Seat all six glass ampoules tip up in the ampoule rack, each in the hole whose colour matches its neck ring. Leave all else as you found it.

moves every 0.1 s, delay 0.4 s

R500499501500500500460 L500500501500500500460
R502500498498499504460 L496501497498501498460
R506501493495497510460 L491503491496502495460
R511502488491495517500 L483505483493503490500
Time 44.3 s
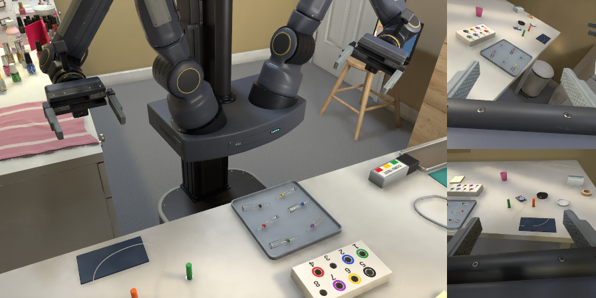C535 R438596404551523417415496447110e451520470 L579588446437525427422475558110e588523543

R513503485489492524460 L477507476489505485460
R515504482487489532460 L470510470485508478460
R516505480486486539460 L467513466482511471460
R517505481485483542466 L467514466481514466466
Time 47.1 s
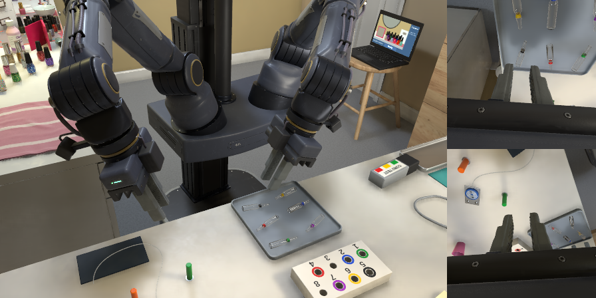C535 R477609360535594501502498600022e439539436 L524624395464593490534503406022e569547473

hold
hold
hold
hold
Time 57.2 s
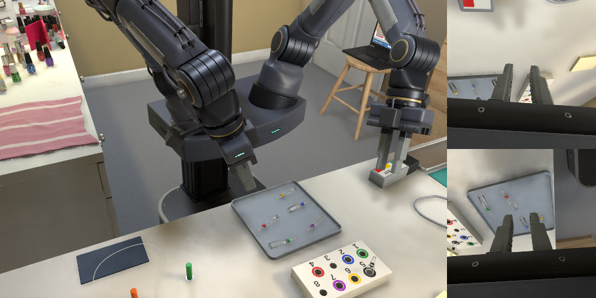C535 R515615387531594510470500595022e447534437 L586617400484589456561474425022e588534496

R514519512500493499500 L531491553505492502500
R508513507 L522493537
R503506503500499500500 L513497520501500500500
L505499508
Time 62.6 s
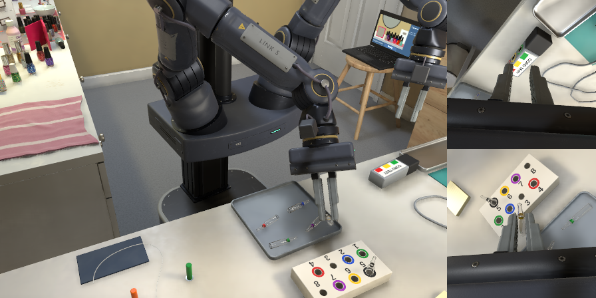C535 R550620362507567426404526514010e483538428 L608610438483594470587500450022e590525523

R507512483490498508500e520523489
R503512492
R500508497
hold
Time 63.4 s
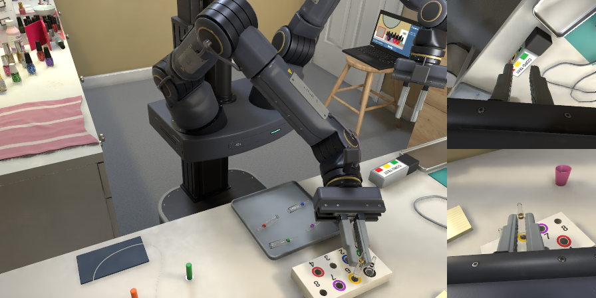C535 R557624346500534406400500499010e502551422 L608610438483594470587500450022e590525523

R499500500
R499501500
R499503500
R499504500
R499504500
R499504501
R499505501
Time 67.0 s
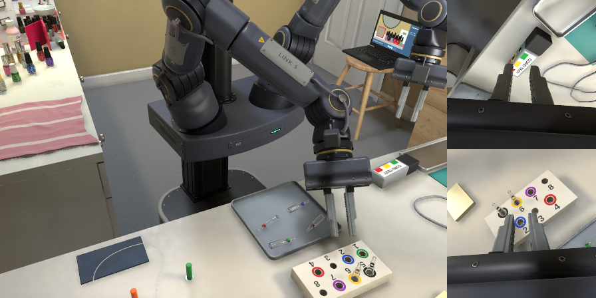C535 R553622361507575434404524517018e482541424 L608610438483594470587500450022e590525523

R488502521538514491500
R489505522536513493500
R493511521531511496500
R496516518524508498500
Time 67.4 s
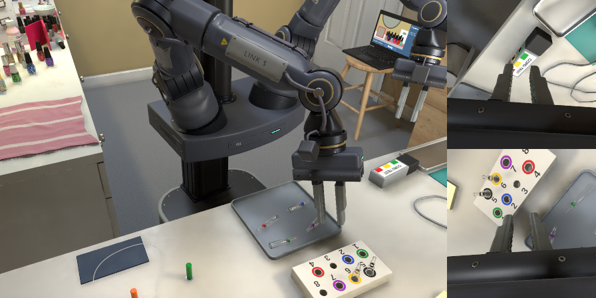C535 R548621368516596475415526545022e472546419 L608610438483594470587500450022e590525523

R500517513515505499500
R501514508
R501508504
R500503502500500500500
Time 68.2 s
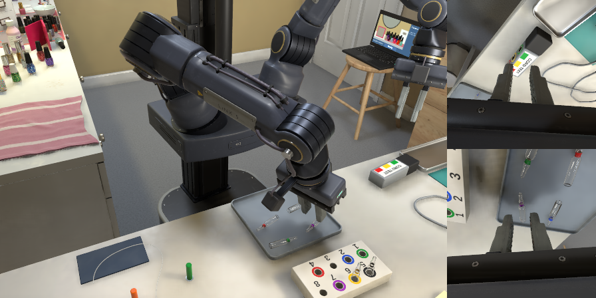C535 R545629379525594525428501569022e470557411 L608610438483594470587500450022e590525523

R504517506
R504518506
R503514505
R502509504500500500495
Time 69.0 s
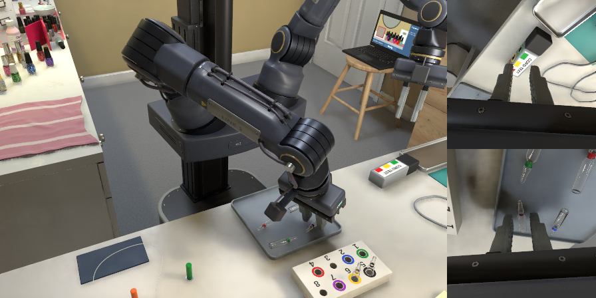C535 R547637381525594525428501569022e471559409 L608610438483594470587500450022e590525523

hold
R500500500500500500497
hold
R500499501500500500497
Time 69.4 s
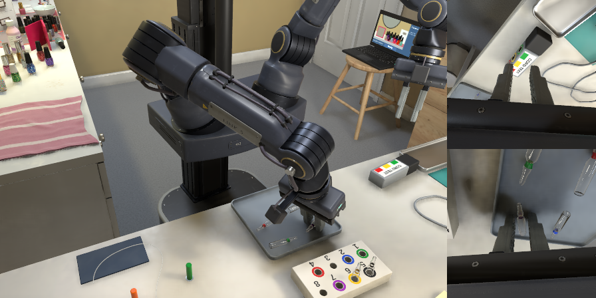C535 R548638381525594525428501569012e471560409 L608610438483594470587500450022e590525523

hold
hold
hold
R499490499
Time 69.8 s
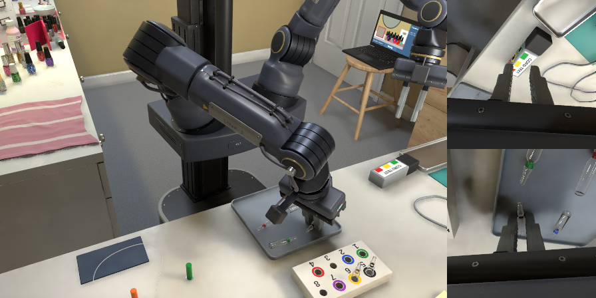C535 R548638381525594525428500569010e471560409 L608610438483594470587500450022e590525523

R499481496497499500500
R500473486486493498500
R501472478474487497500
R501475473466484497500
R501481472464483499500
R501486472464483502500
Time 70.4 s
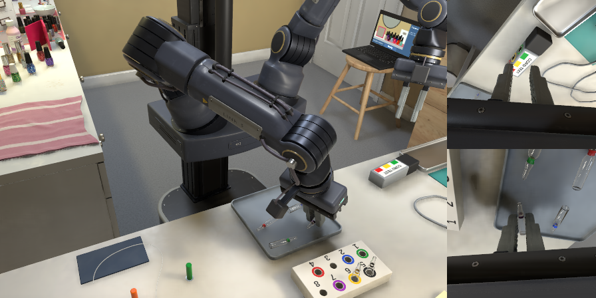C535 R548632379525595519426506567010e471556411 L608610438483594470587500450022e590525523

R501488473464483504500e500483515
R501490473463484506500e504484515
R500491475463485507500e510485515
R501492476465487509500e518486514
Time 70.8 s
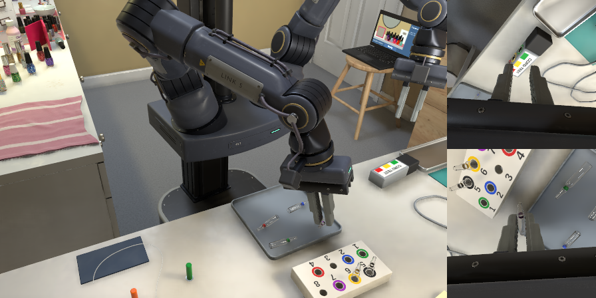C535 R548624367526594478413533537010e468546419 L608610438483594470587500450022e590525523

R500493477466488510500e527487515
R500495478469491511500e532491512
R499497479469492512500
R500499479471493512500
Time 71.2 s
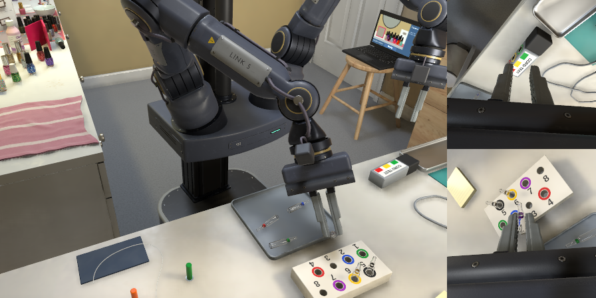C535 R548620356526575440405532499010e472540425 L608610438483594470587500450022e590525523

R501505480475495510500
R501509484481497507500
R500511490489499504500
R499509495
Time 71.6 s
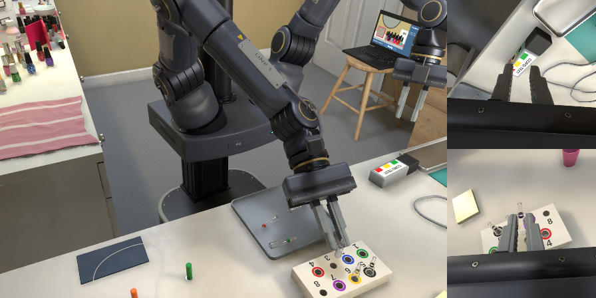C535 R549619347525549416403511477010e482539426 L608610438483594470587500450022e590525522

R500505499
hold
hold
hold
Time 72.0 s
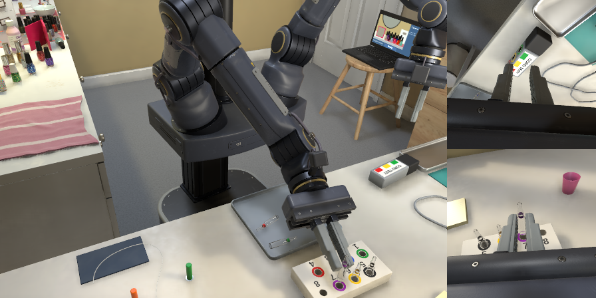C535 R549623342524535410403500474010e487546421 L608610438483594470587500450022e590525523

hold
R500501501
R500503501
R500504500
R499504500
R499504500
R499505501
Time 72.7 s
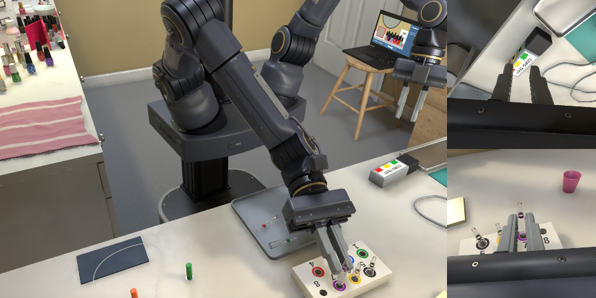C535 R549625342524535410403500474010e487547420 L608610438483594470587500450022e590525523

R499505501
R499505501
R500504501
R500504500
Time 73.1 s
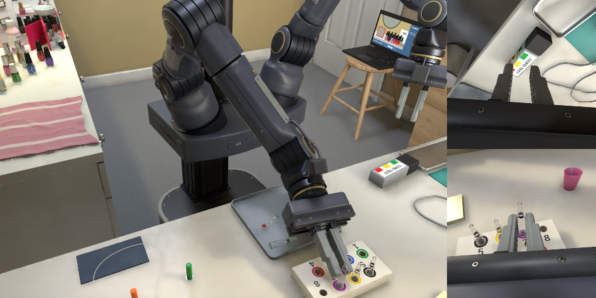C535 R549627342524535410403500474010e488548419 L608610438483594470587500450022e590525523

R500504500
R499504500
R499502501
hold
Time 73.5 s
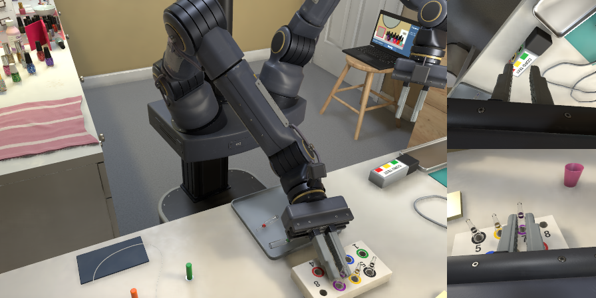C535 R549629342524535410403500474010e488549418 L608610438483594470587500450022e590525523

hold
R500499501500500500508
hold
hold
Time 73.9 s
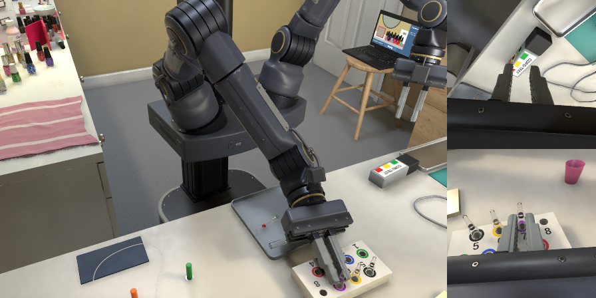C535 R549630342524535410403500474010e489550418 L608610438483594470587500450022e590525523

hold
hold
hold
R497492509
R493485518501501499500
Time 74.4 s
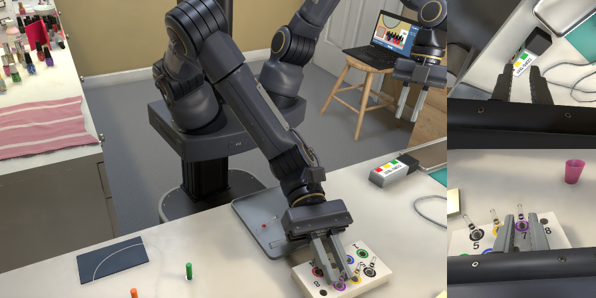C535 R549630342524535410403500474018e489550418 L608610438483594470587500450022e590525523

R487479525507509493500
R482479526513519486504
R479483523519527482500
R477490519523530482500
R476494518526530482500e483488510
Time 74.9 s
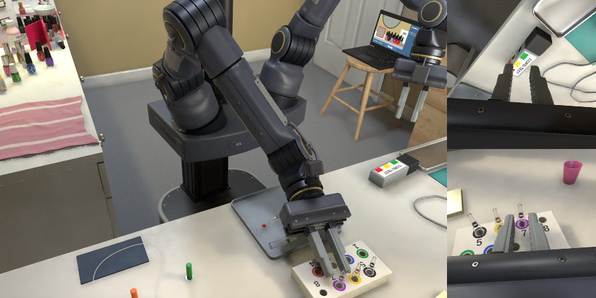C535 R547627347523536410403501475018e486545422 L608610438483594470587500450022e590525523

R475495520529529482500e477492506
R474497520531526483500
R475498521533523483500
R476500523536519483500
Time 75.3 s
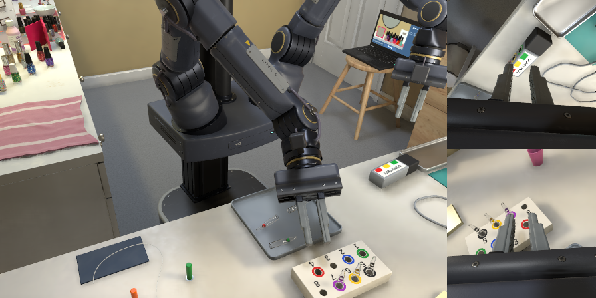C535 R540621355505553415403524510019e483538428 L608610438483594470587500450022e590525522

R478502525539514483500
R481504526540506483500
R485506525538501483500
R490510522533498484500
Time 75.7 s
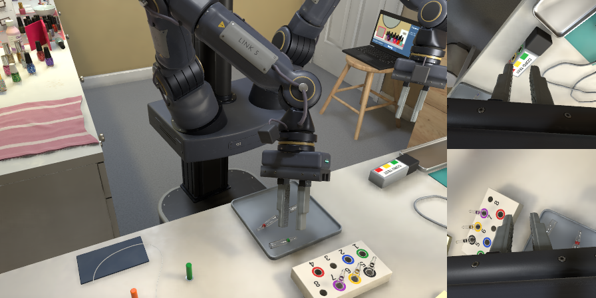C535 R529620364496587451426530560022e469535430 L608610438483594470587500450022e590525523

R494514519527498486500
R498515514516499491500
R500514509508500495500e492514489
R501508505503500498500
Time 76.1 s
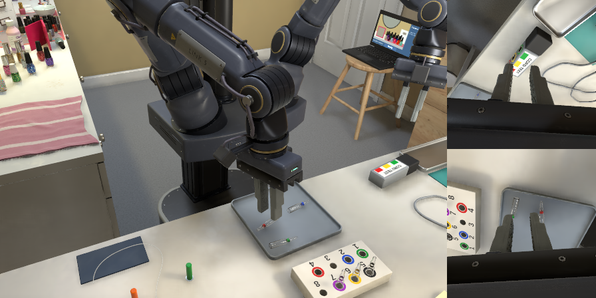C535 R522622374515599502436508576022e458542424 L608610438483594470587500450022e590525523

hold
hold
R500499501
R500500501
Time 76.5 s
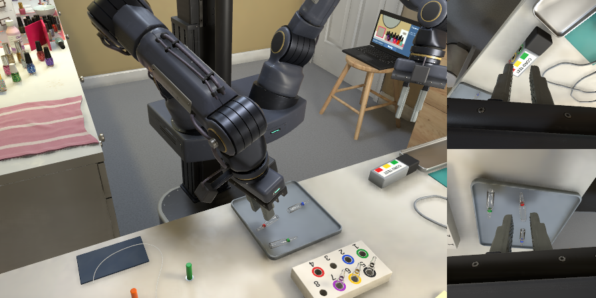C535 R521627379526594521435501576022e455547420 L608610438483594470587500450022e590525523

R502506503
R504512504
R505516505
R505518506
R504515505
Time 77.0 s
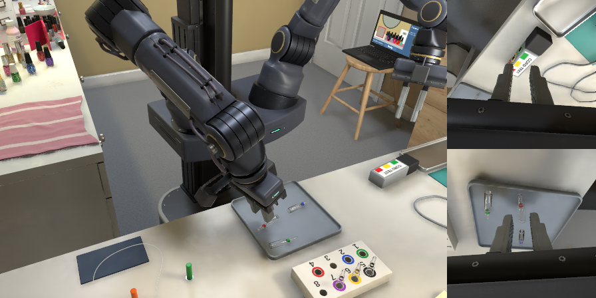C535 R521629379526594522435500576022e454548420 L608610438483594470587500450022e590525522

R503509503500500500495
R501504502
R501502502
R500501501500501500495
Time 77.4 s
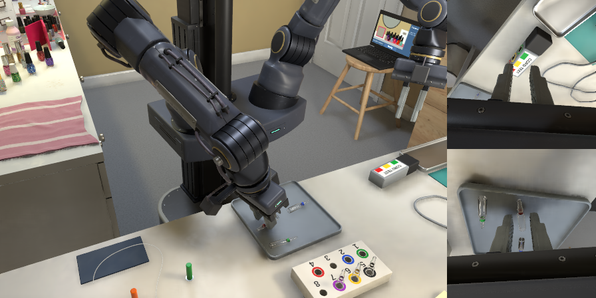C535 R523636381526594522435500576022e455550418 L608610438483594470587500450022e590525522

R500500501500500500495
R500499501499500500495
R500499501499500500497
R500499501500500500497
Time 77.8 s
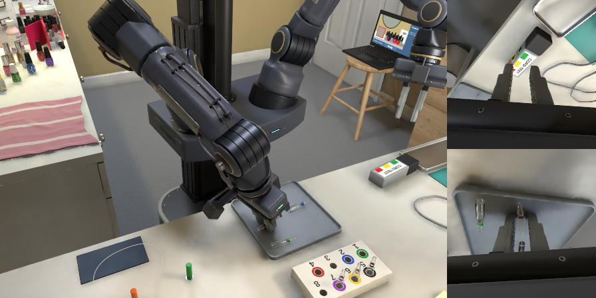C535 R524638381526594523435500576015e456551417 L608610438483594470587500450022e590525522

hold
hold
hold
R500490499499500500500
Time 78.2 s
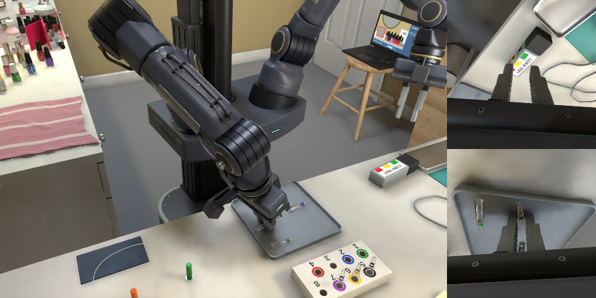C535 R524638381526594522435500576010e456550417 L608610438483594470587500450022e590525522

R502481497496499501500
R505474490485494504500
R507474483474488507500
R508477479467484510500
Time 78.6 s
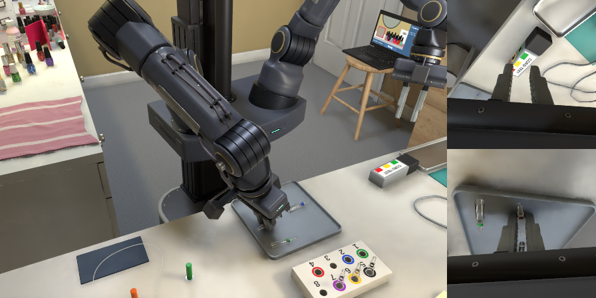C535 R524638381526594522435500576010e456551417 L608610438483594470587500450022e590525522

R507483479466484511500
R508486479465482512500
R509487479465481512500
R510488478465481513500
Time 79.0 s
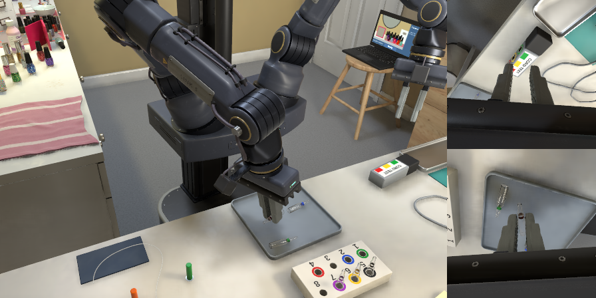C535 R526627375516599495425515564010e460542424 L608610438483594470587500450022e590525522

R511489478466481513500
R512491478467480513500e518498502
R514492478467480513500
R515494477467480511500
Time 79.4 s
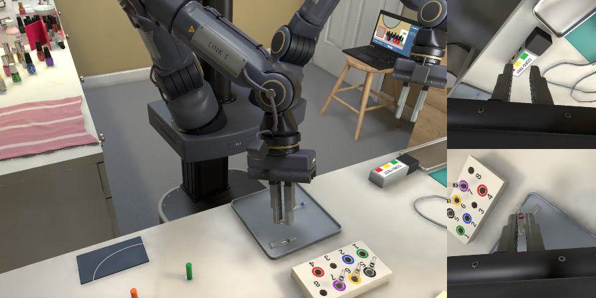C535 R530622366507587451408525531010e466535431 L608610438483594470587500450022e590525522

R517496478468480510500
R516503480474483508500
R514509484481488505500
R509513489489493502500
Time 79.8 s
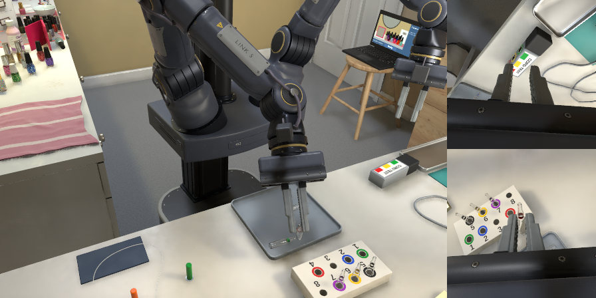C535 R535619357510562423401515499010e472534431 L608610438483594470587500450022e590525522

R504512496495497500500
R501507499
hold
hold
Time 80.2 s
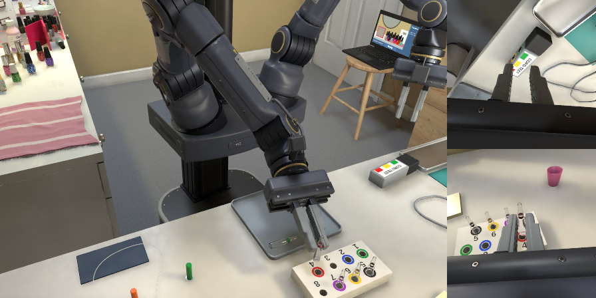C535 R541621350524536410403501475010e478541424 L608610438483594470587500450022e590525522

hold
R499500501
R499502500
R499504500
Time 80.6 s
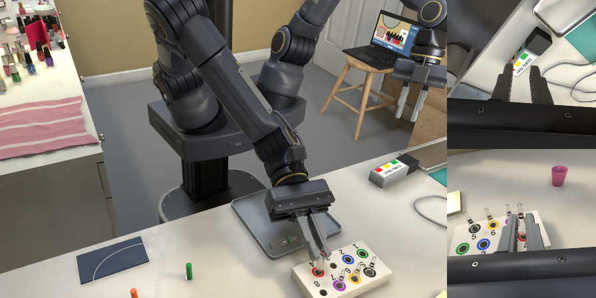C535 R542624349525534409404500474010e480544421 L608610438483594470587500450022e590525523

R499504500
R499504500
R499504501
R500504501
R500505501
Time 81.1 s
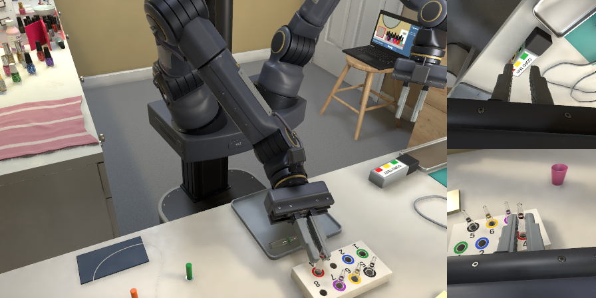C535 R542626349525534409404501474010e480545420 L608610438483594470587500450022e590525523

R500505500
R499505501
R499504501
R499504501
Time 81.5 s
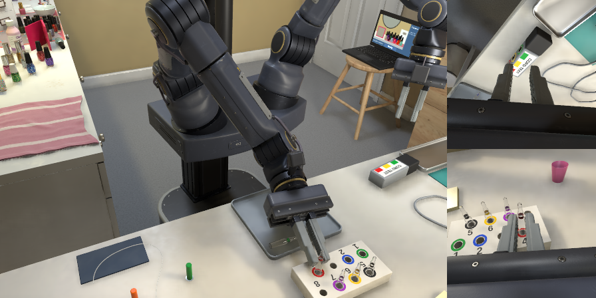C535 R542627349525534409404500474010e481546419 L608610438483594470587500450022e590525523

R500504500
hold
hold
R499498501
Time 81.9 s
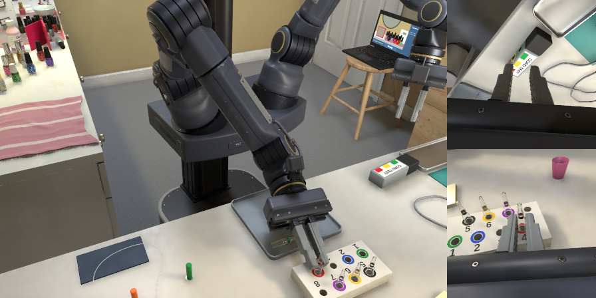C535 R542630349525534409404501474010e481548418 L608610438483594470587500450022e590525523

hold
R499499501500500500508
hold
hold
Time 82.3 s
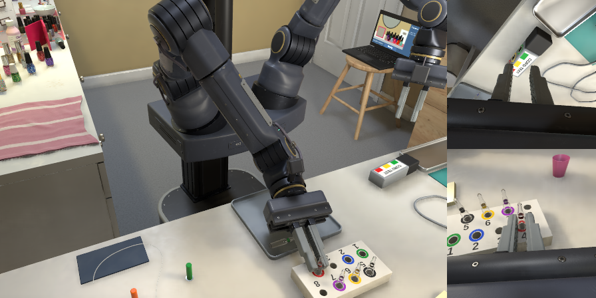C535 R542631349525534409404500474010e482549417 L608610438483594470587500450022e590525523

hold
hold
hold
hold
hold
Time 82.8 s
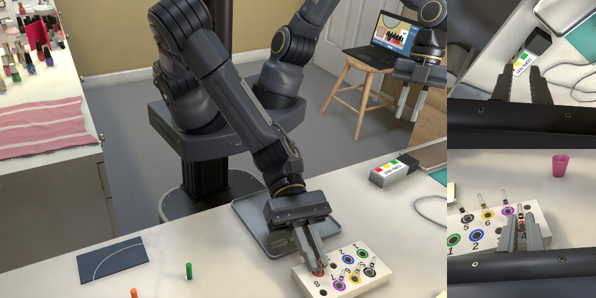C535 R542630349525534409404500474018e482548418 L608610438483594470587500450022e590525523

R496491510500501500500 L492500493
R490484517503505498500 L483500485
R481481518510516491500 L470501472500501500500
R475484514518527484504 L462502463500502500500
R473487511524532477500 L456503458500504500500e488507463
R473491508525532474500 L457503460500505500500
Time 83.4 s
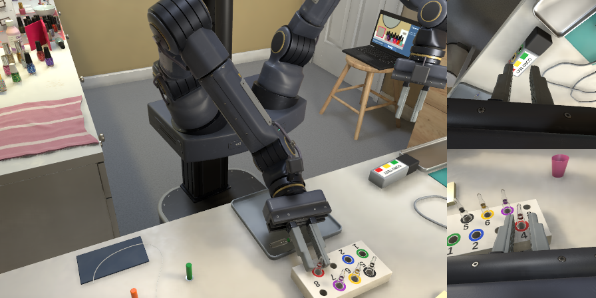C535 R541630350524535409403500474018e481547418 L607610437483594470587500451022e590525522

R472493506526530473500 L456504459500506501500
R473493505526528472500 L456504458499508501500
R472493505526527473500 L456505459499510501500
R471492505528526473500 L455506459499511501500
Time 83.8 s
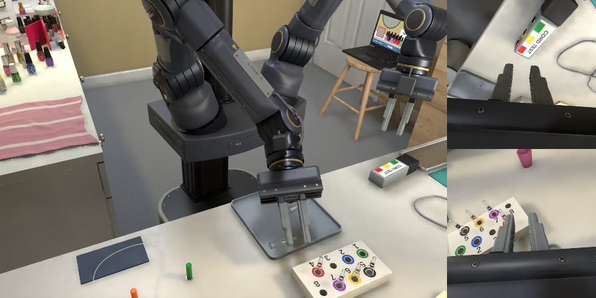C535 R532623356505551414403522507022e477538426 L593611423482594471585501448022e587527511

R469492505530525474500e464504502 L456507460499513502500
R466491504532524474500 L456508461498514502500
R461489503532522476500 L458509462497515502500
R456486502532520478500 L456511462497517503500
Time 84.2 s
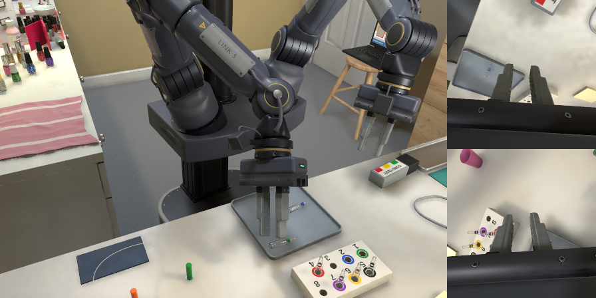C535 R521620358499578437429544555022e465534432 L575613406478594473579501439022e582532495

R447485500529517482500 L456515463497519504500
R442485497525513486500 L457518465496519504500
R449486497516508491500 L464519472496516503500
R461490498508504496500 L473518480496512503500
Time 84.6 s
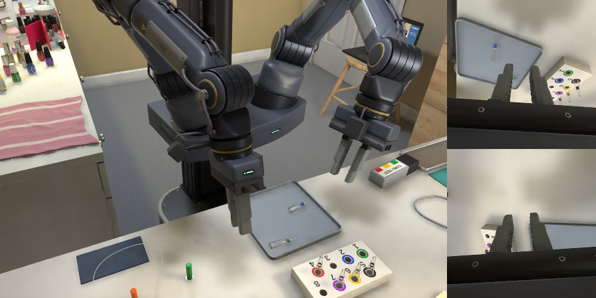C535 R505616359518596478473527593022e448537432 L555617387470593477563502423022e575547475

R478494499 L483516489497507502500
R492498500 L490512495498503501500
L495506498
hold
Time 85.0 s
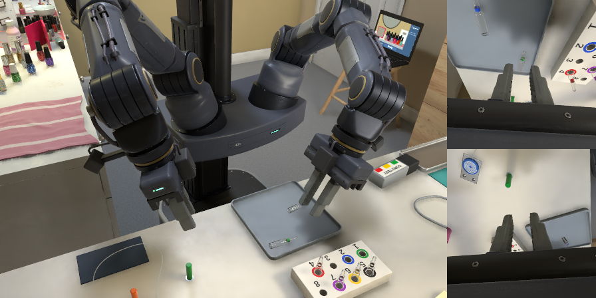C535 R484610357534594501492502600022e441542431 L538625374460590483542501409022e567566461

hold
hold
hold
hold
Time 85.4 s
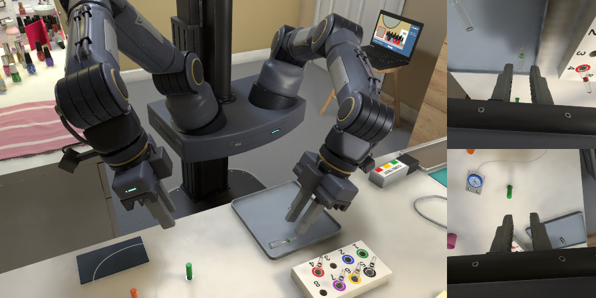C535 R480609356534594502492500600022e441542431 L534629371458589483538500407022e566570459

R501499502 L501498502
hold
L501499502
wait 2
L498505500
L494511499500501500500
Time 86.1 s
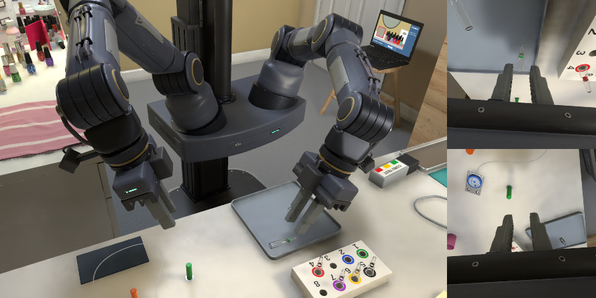C535 R480610357534594502492500600022e441542431 L535629371458589483538500408022e566569459

L491516499
L491516499
L494513499
L496509500500500501495
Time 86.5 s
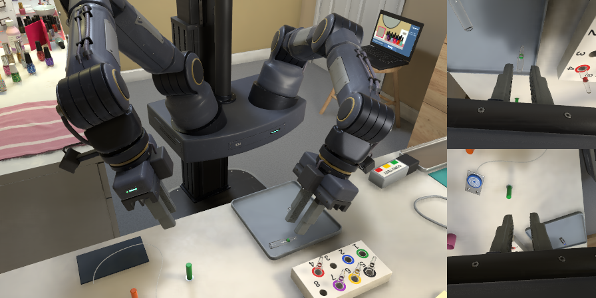C535 R480609357534594502492500600022e441542431 L534631371458589483538500408022e565571459

L498504500
L499502501
hold
hold
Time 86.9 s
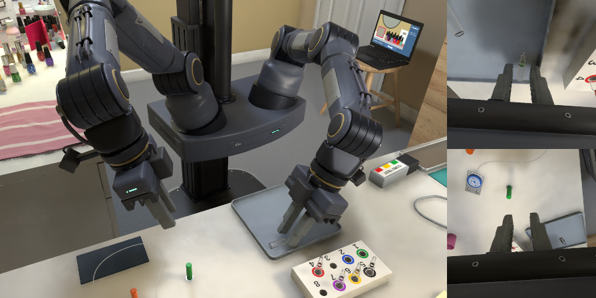C535 R480610357534594502492500600022e441542431 L531636370458589483537500407022e564574457

L500499501500500500495
hold
L500499502500500500497
hold
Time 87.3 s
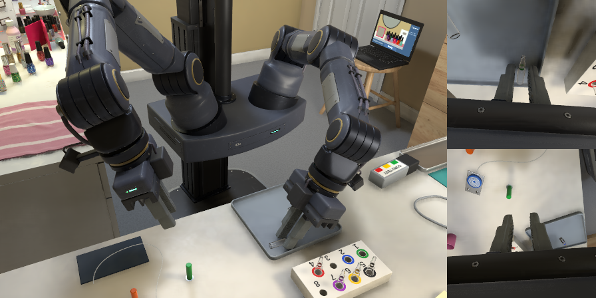C535 R480610357534594502492500600022e441542431 L530638370457589483537500407017e564575457

L501499501499500500497
hold
hold
L501490502500501499500
